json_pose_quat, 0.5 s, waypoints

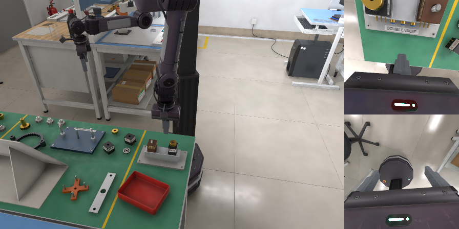R 429 -119 951, -1 0 -100, 0 -100 0, 110. L 101 436 865, 0 0 -100, 92 -39 0, 0. Base. Camera 280 1245 1560, -20 -78 -59, -97 24 1
{"right": {"position": [0.429, -0.119, 0.951], "rotation": [0.001, 1.000, 0.000, -0.003], "gripper": 0.110}, "left": {"position": [0.101, 0.436, 0.865], "rotation": [0.000, 0.834, 0.552, -0.001], "gripper": 0.000}, "base": [0.000, 0.000, 0.000]}

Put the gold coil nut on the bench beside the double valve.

{"right": {"position": [0.427, -0.120, 0.952], "rotation": [0.001, 1.000, 0.000, 0.000]}, "left": {"position": [0.098, 0.435, 0.866], "rotation": [0.001, 0.834, 0.552, 0.000]}, "base": [-0.120, -0.054, 0.004]}
